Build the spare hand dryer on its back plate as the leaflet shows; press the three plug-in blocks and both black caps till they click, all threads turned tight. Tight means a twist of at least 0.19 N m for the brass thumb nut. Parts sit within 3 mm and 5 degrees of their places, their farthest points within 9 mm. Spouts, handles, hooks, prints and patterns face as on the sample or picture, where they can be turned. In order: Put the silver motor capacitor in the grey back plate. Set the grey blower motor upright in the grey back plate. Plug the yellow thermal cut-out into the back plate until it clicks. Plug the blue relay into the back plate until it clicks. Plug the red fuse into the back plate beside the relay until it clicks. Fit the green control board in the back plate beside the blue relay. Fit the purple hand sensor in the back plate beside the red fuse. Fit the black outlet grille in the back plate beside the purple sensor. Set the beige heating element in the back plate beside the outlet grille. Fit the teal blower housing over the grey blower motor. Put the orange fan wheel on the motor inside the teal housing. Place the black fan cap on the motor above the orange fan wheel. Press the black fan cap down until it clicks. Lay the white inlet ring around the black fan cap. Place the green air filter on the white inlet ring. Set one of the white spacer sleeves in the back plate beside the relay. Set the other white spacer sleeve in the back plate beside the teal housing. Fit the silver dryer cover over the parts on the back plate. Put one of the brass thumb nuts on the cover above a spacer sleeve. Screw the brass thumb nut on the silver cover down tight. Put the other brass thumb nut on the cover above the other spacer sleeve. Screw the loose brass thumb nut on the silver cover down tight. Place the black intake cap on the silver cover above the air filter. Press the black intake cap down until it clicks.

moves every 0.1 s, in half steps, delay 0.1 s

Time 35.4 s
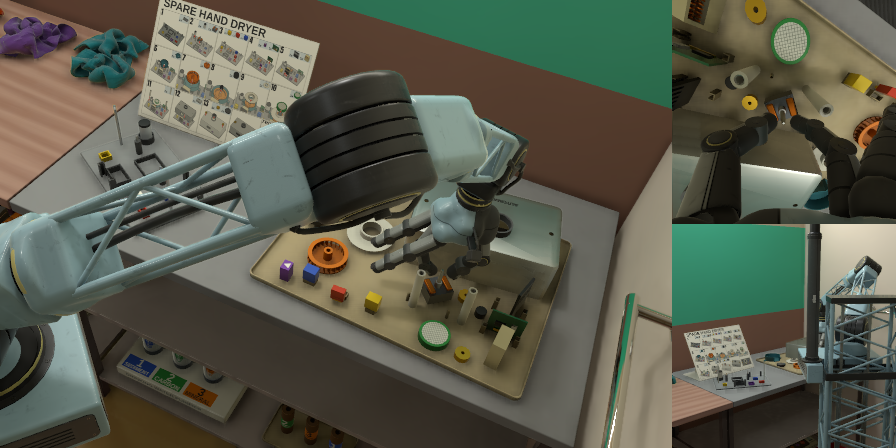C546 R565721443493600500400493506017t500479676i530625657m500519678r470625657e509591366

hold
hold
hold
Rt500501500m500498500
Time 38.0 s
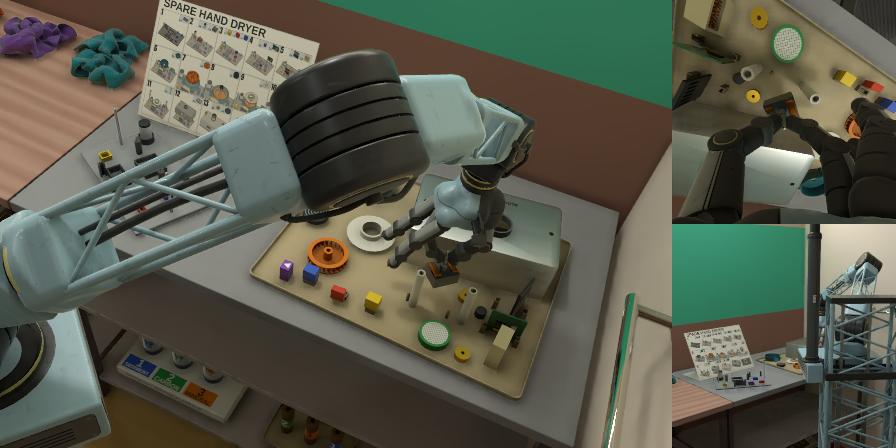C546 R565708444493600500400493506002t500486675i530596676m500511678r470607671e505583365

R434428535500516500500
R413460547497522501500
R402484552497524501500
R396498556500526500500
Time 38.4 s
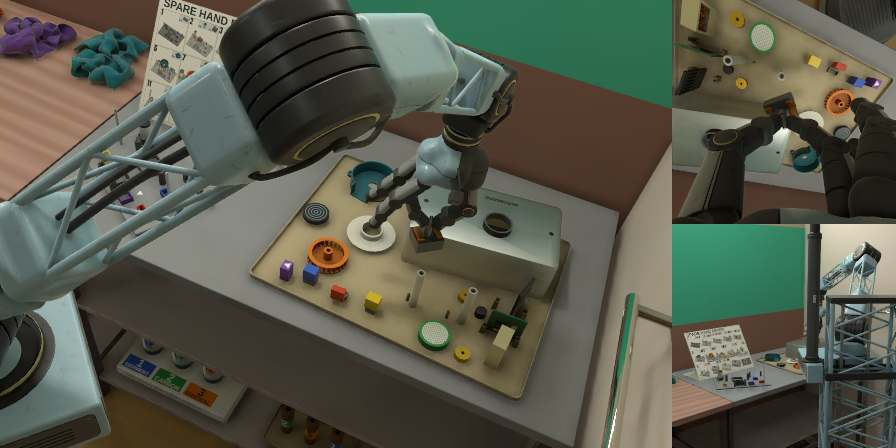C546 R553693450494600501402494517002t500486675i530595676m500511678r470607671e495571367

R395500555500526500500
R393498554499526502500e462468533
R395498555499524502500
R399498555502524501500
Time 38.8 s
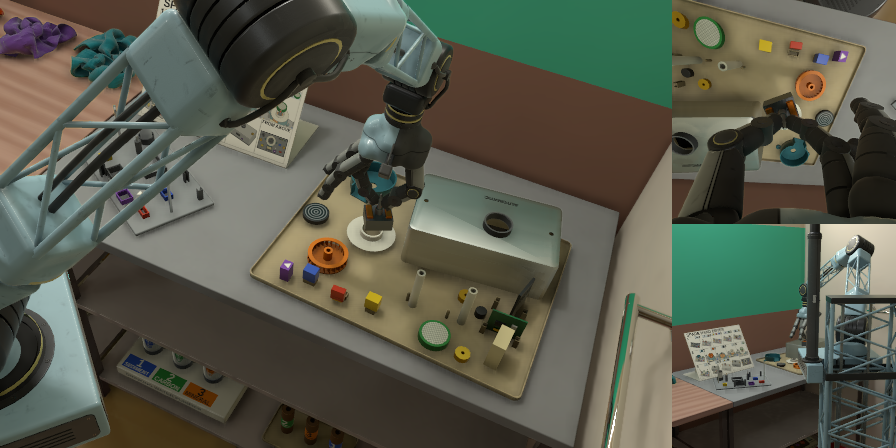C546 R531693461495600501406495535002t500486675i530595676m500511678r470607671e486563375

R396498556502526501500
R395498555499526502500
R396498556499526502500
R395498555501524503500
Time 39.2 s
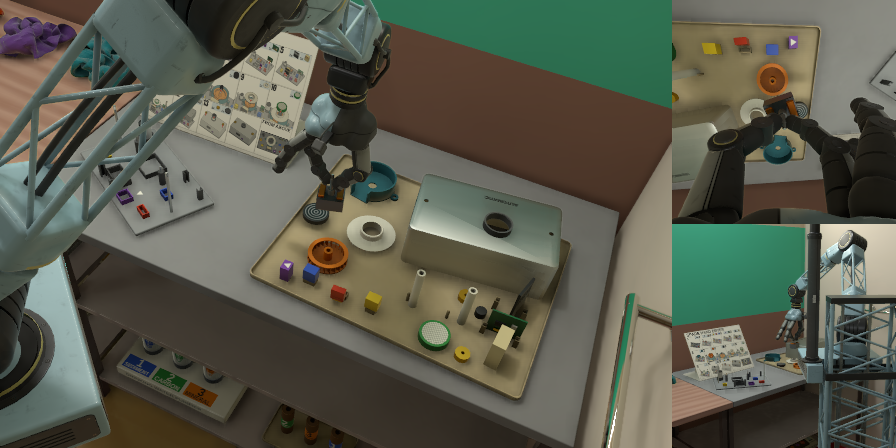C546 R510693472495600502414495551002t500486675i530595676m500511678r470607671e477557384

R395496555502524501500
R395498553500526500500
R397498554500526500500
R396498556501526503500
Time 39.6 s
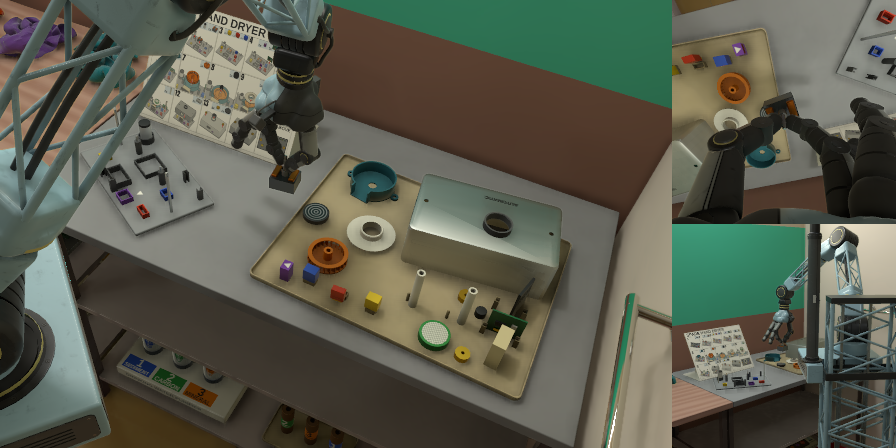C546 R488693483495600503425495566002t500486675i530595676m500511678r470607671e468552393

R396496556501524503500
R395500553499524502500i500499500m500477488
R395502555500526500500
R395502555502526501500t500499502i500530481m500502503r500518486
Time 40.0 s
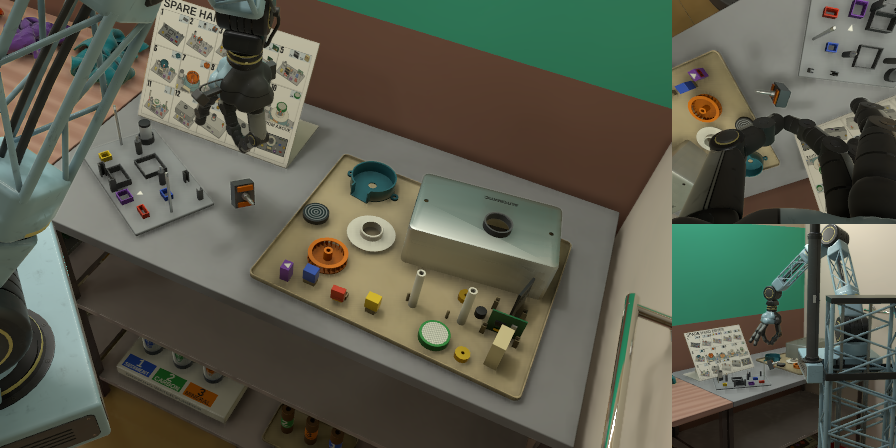C546 R467693494495600504438494579000t500489674i530595676m500506675r470607671e459550403

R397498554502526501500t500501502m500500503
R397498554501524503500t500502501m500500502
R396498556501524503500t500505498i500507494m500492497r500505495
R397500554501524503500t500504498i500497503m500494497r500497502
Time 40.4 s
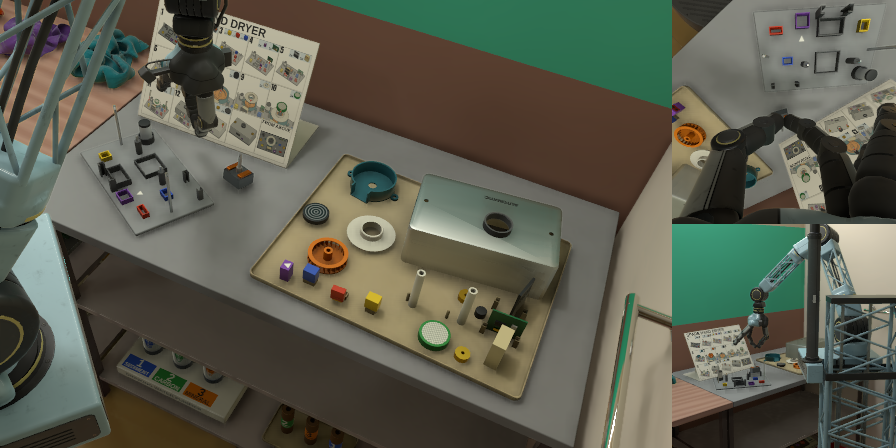C546 R446693505496600505454494589000t500488676i530622659m500509679r470623659e449550413

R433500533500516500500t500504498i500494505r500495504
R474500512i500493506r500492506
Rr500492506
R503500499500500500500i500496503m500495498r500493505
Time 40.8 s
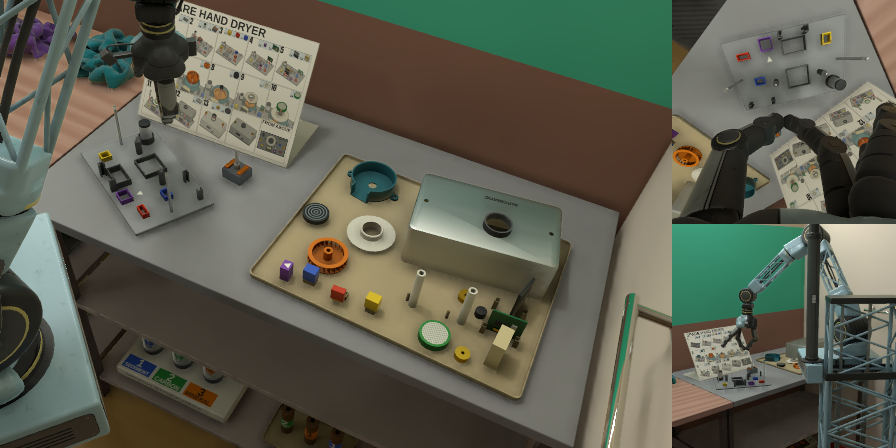C546 R431693513497600505465494593000t500488676i530619662m500508678r470619662e442551420

R514502503500496500500t500501499i500499500m500498499r500498502
R538508507500492500500t500496499i500504496m500504499r500505496
R569520510500486500500t500491500i500509492m500511500r500510492
R584534514500484500500t500490500i500509493m500511500r500510492
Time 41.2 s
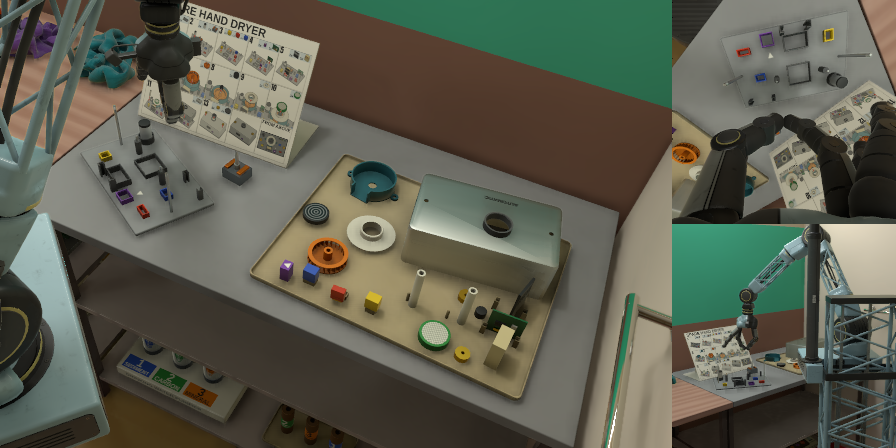C546 R435694513497600505462494592000t500488676i530616664m500509678r470614665e444551421

R588542515501482498500r500507494
R589548513503482499500t500496500
R584550514503482499500t500499500m500501500
R580552514503484499500
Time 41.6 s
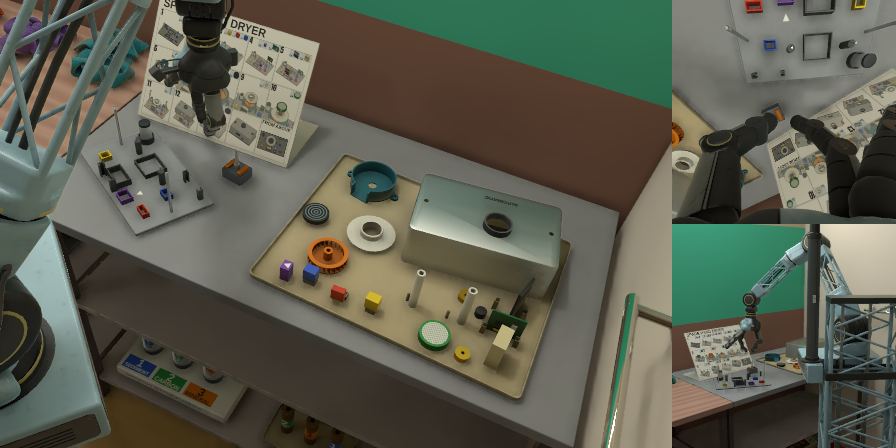C546 R452702516496600505451494587017t500479676i530625657m500519678r470624657e456559424

R560550511501488498500
R534544506501492498500
R512530502
R502514501
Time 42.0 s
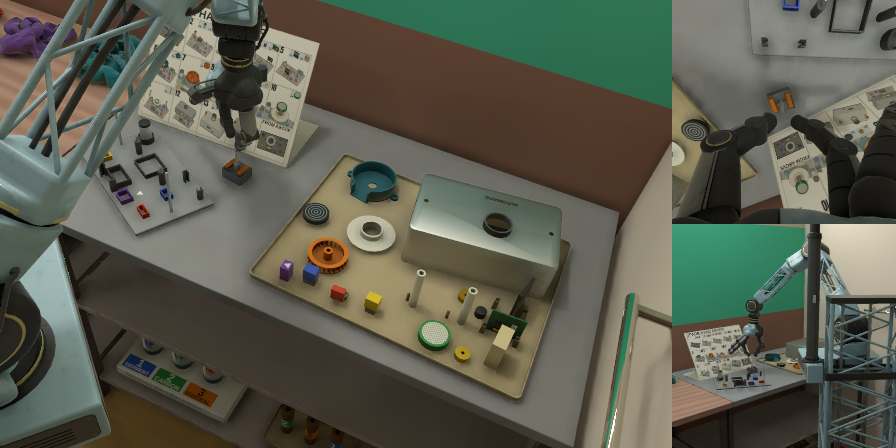C546 R465712519496600504443494582018t500478676i530625657m500519678r470624657e465568428

hold
hold
R498518499
R497538497
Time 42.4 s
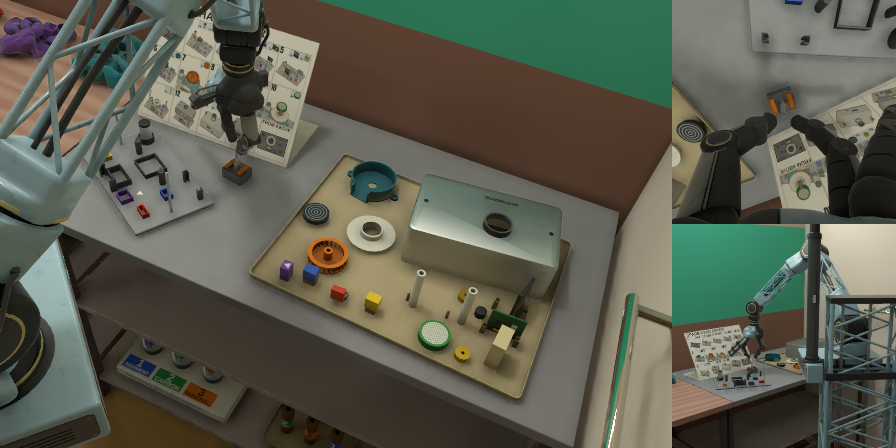C546 R465714519496600505443494582018t500478676i530625657m500519678r470624657e465568429

R497548497
R498540499
R498522499
hold
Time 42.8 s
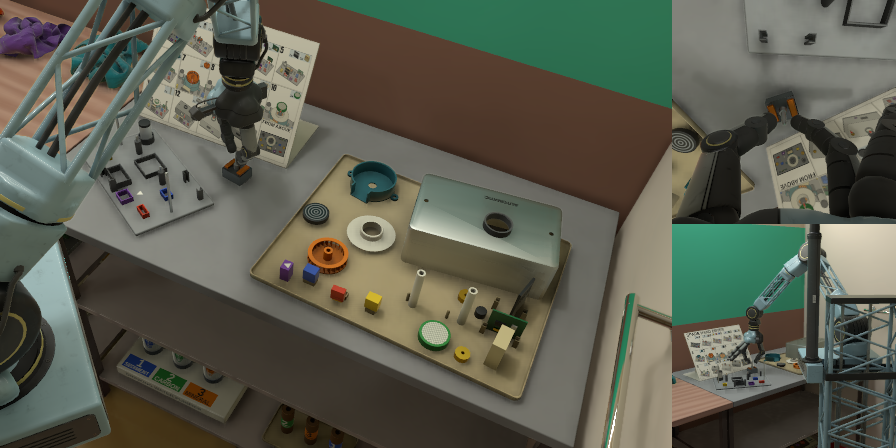C546 R464722519496600505443494582018t500478676i530625657m500519678r470624657e467572432

R500500500
hold
Rt500502500m500498500
Rt500505500m500495500
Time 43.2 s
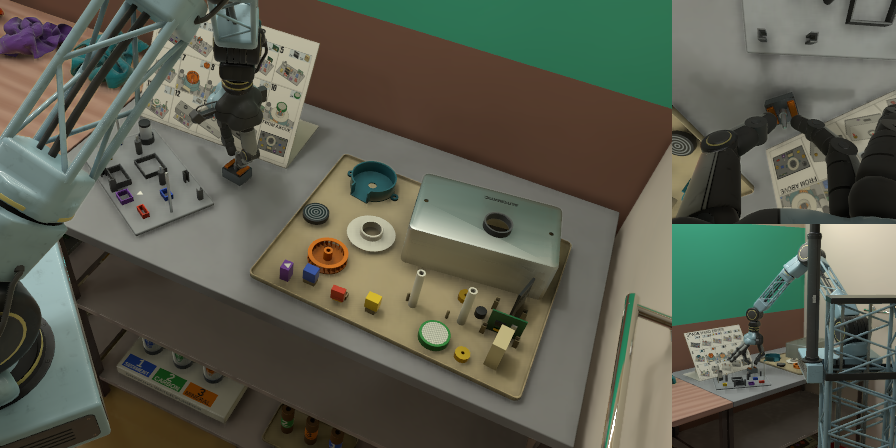C546 R464723519496600505443494582018t500478676i530625657m500519678r470624657e467573433

hold
Rt500505500m500495500
Rt500505500m500495500
Rt500505500m500495500
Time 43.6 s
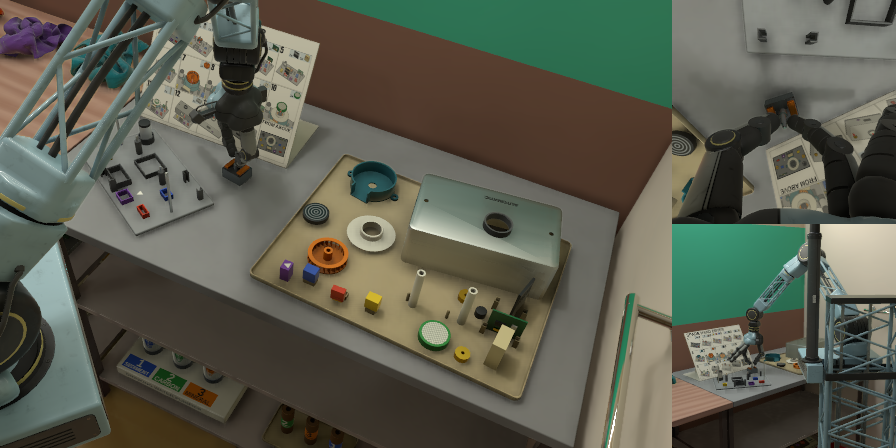C546 R464723519496600505443494582008t500483676i530625657m500514678r470624657e467573433

Rt500502500m500499500
Rt500506497i500498501m500490495r500498502
Rt500513494i500495504m500479490r500495505
Rt500518491i500492506m500472485r500493506
Ri500492506r500492506
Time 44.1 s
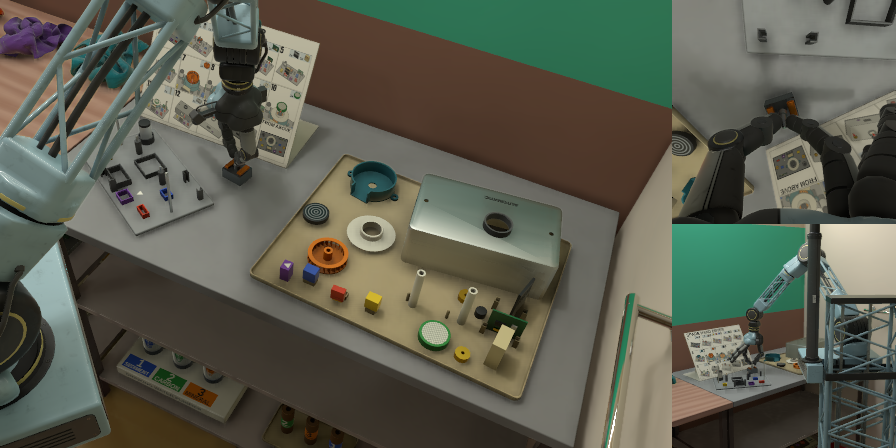C546 R464723519496600505443494582002t500486675i530621660m500511678r470622659e467573433

Rt500518492i500492506m500473486r500492506
Ri500492505r500492506
Ri500492505r500492505
Ri500492505r500492505
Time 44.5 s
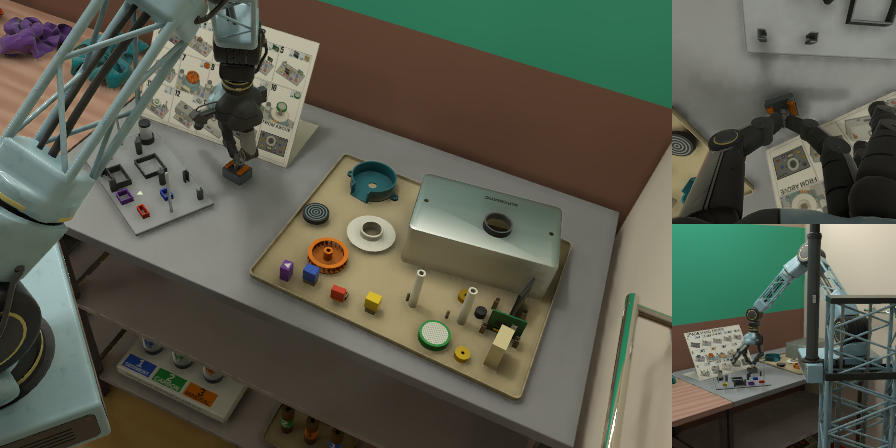C546 R464724519496600505443494582002t500487675i530611667m500511677r470612667e467573433

R498496499i500492505r500492505
R498484499i500492504r500492505
R501470498i500492504r500492505
R501458498i500493504r500493503
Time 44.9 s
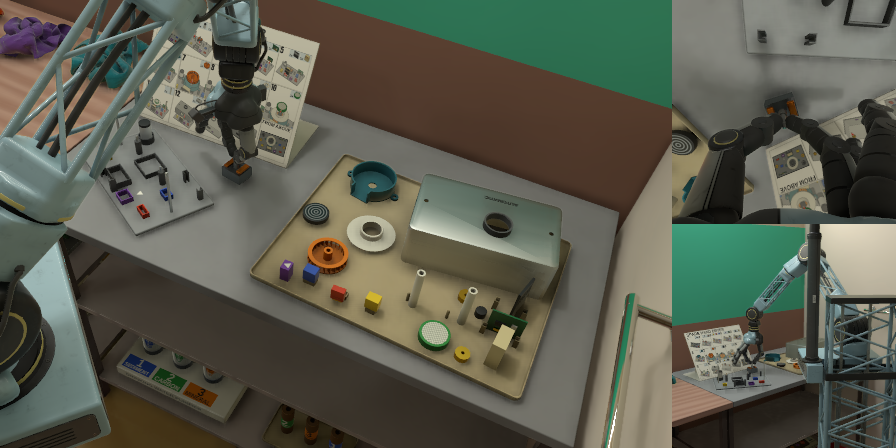C546 R464722519496600505443494582002t500487675i530602672m500511677r470603673e466572433

R501452498
R500452500i500496502r500497501
R500458500r500497501
R500474500
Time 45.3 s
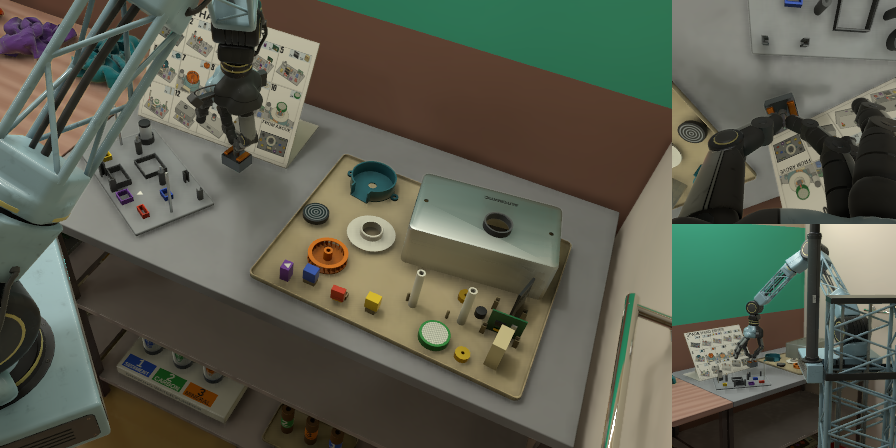C546 R464713519497600505443494582001t500487675i530596676m500511677r470597675e465568428

hold
hold
hold
hold
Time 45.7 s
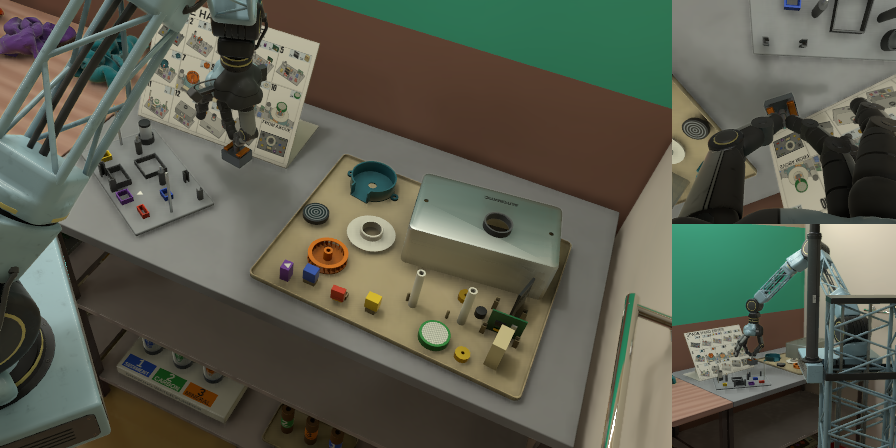C546 R464711519496600505443494582001t500487675i530595676m500511677r470594676e464566427

R500482500
R497464501
R489458507500502500500
R473468516500506500500
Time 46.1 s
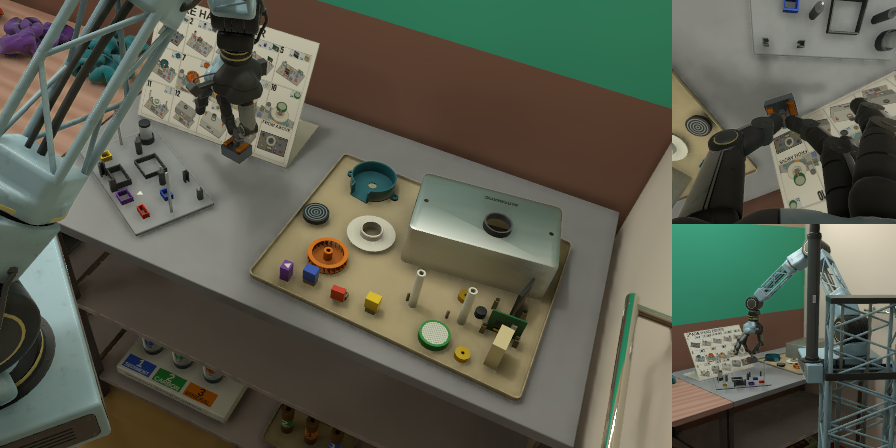C546 R464707519496600505443494582001t500487675i530595676m500511677r470594676e463565426

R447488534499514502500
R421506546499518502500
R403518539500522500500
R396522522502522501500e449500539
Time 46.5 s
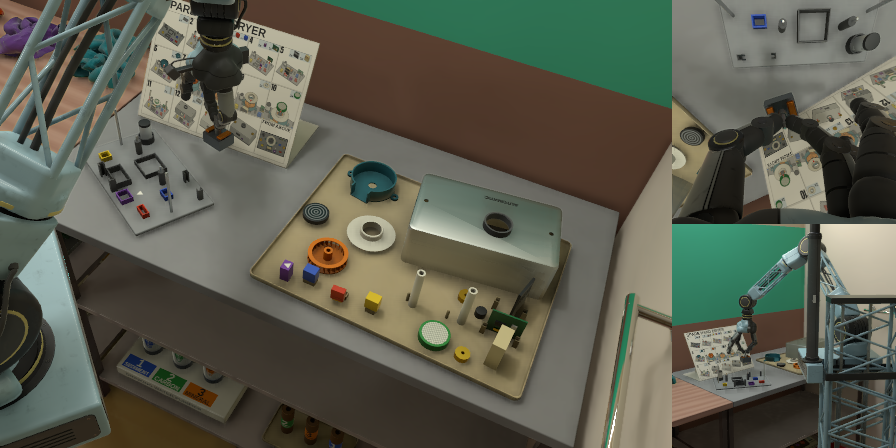C546 R452705526496600505452494587001t500487675i530595676m500511677r470594676e458564430

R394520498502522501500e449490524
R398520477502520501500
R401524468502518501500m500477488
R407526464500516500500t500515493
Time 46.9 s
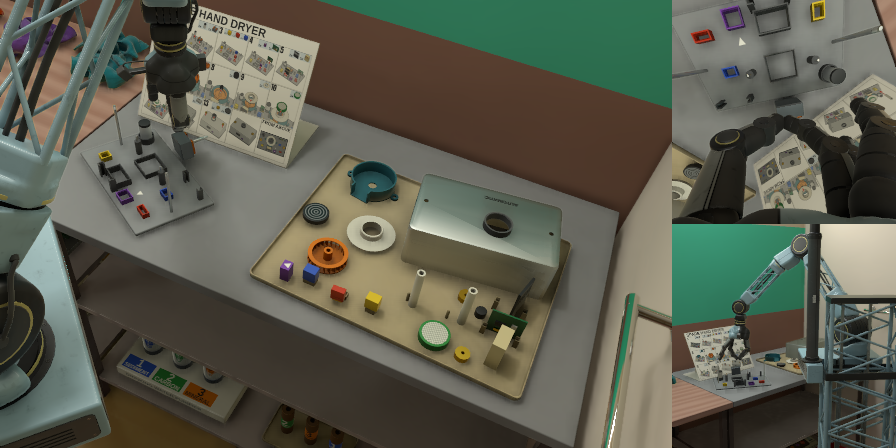C546 R431710525497600506466493594000t500490674i530595676m500507676r470594676e447563436

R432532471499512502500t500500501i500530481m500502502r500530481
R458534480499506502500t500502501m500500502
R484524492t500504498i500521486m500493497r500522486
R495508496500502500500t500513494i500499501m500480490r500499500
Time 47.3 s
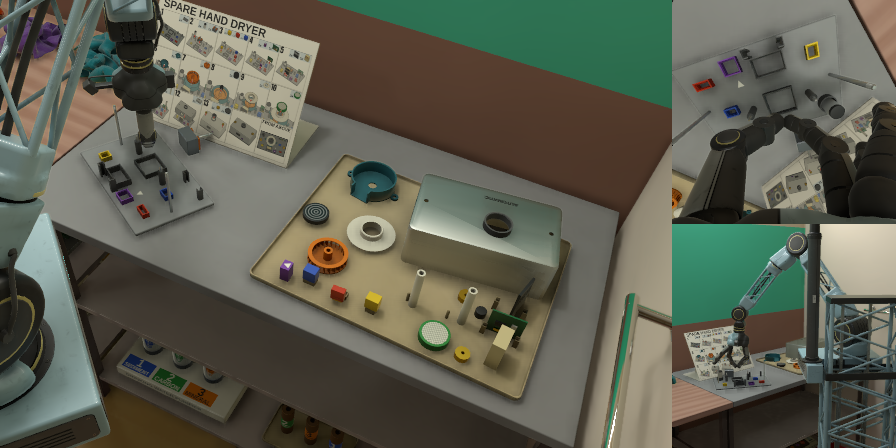C546 R418716519497600506473493596000t500489676i530620661m500509678r470620661e438561439

Rt500509496i500492506m500486494r500492506
Rt500502499i500492506m500496499r500492506
Rt500501500i500492506m500498500r500492505
Ri500492505m500498499r500492505
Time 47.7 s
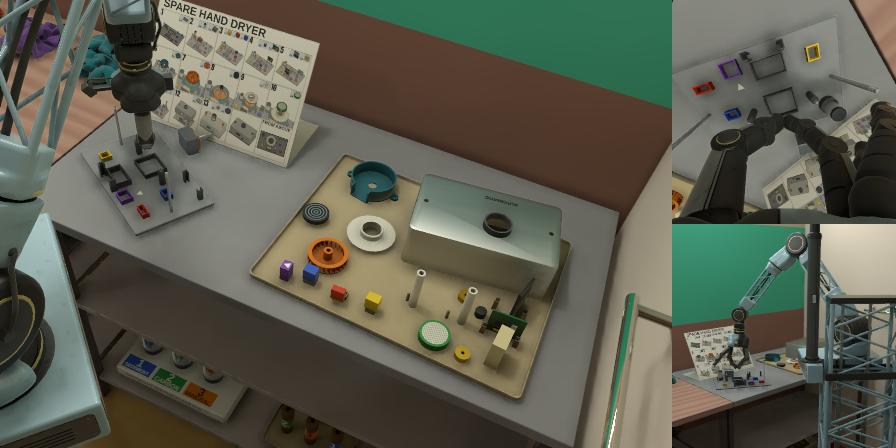C546 R418717519497600507474493596000t500489675i530614665m500508678r470614665e437561439

R500492500500502500500t500499499i500495503m500500499r500495503
R502480501500508500500t500488501i500504497m500512501r500505497
R503474503500516500500t500474501i500514490m500526501r500511492
R506480507497528501500t500471501i500514489m500530501r500513490
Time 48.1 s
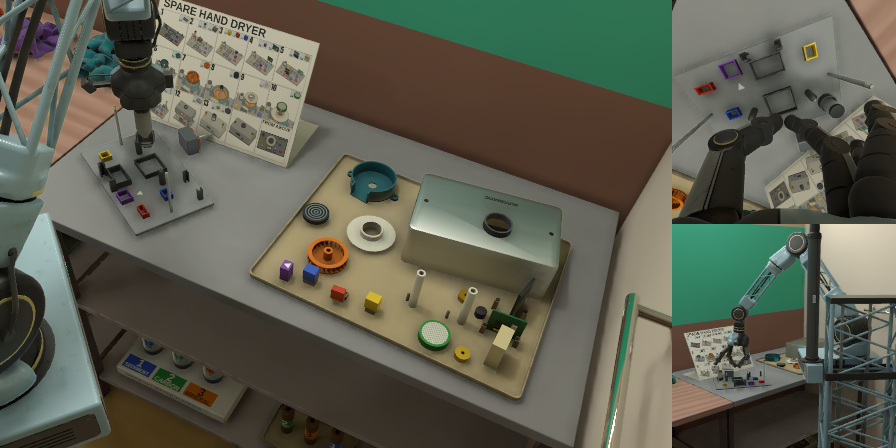C546 R418714520497600507477493597007t500483676i530611667m500514678r470611667e437560439

R509490512497536503500i500511491r500511492
R510498512497540501500t500488499
R509500512497540501500r500504497
R507500509497540501500r500501499
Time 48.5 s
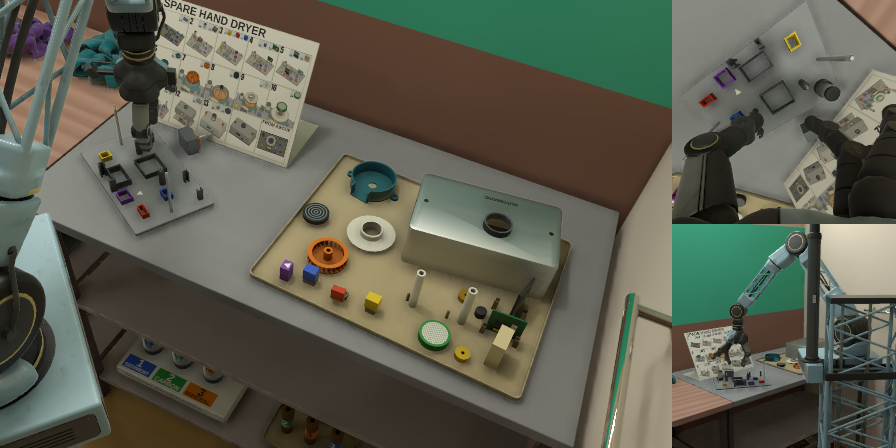C546 R420713522498600505502495600058t500459676i530624657m500540679r470624657e434559439

R509500510497540501500
R509500510497540501500
R509500512498540499500
R509502512498540499500
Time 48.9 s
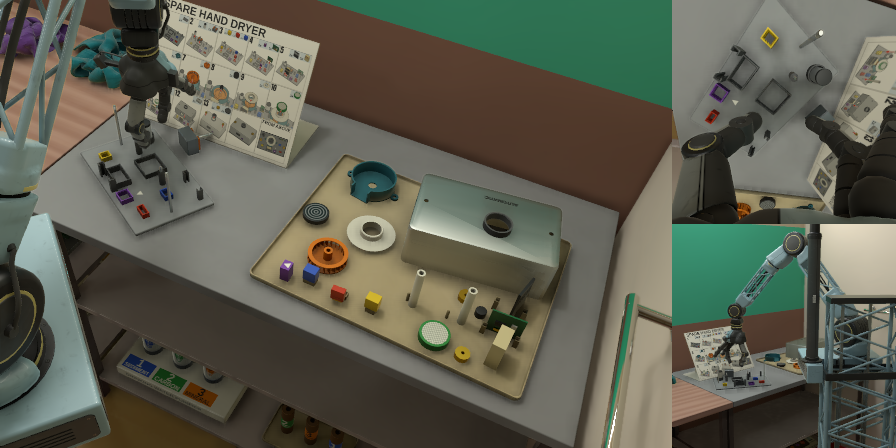C546 R421713524498600504531497595060t500458676i530624657m500540679r470625657e431560441

R509500512498538499500
R509500510497538501500
R509502510497540501500
R509502510498540499500
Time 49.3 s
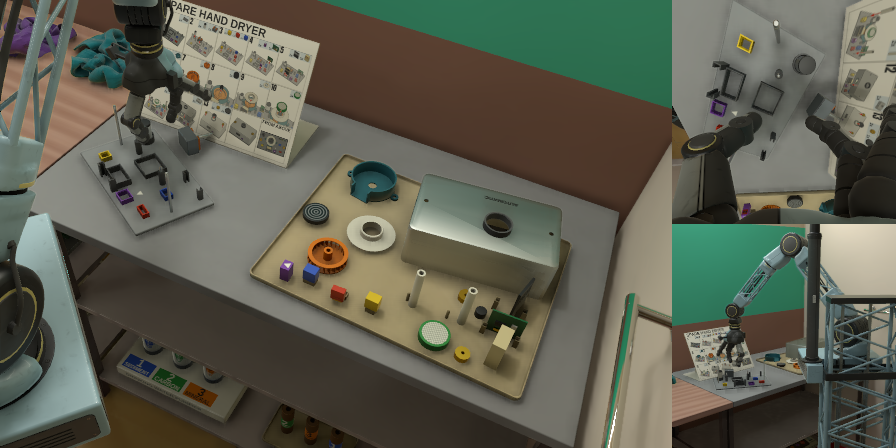C546 R423713526499600502556499583060t500458676i530625657m500540679r470625657e427561443

R507502511498538499500
R509502512498538499500
R511504510498540499500
R509502512498540499500
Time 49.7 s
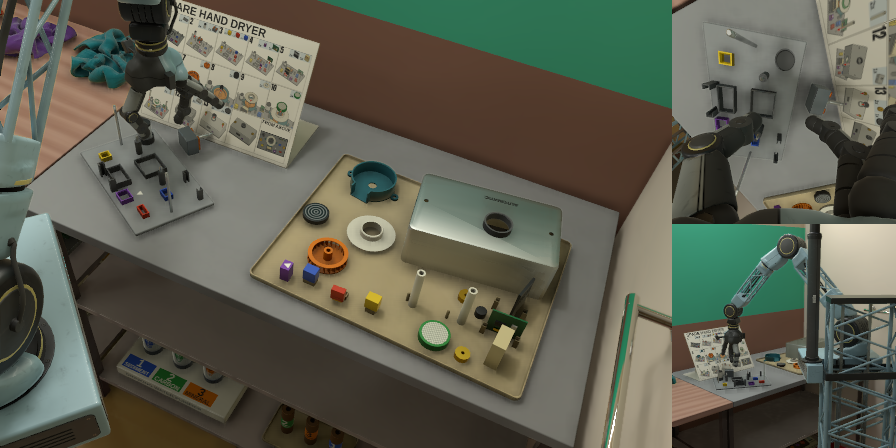C546 R425714528500600501577500564060t500458676i530625657m500540679r470625657e424562445

R507500509498540499500
R509502510499540497500
R509502512501540498500
R509502512501538498500
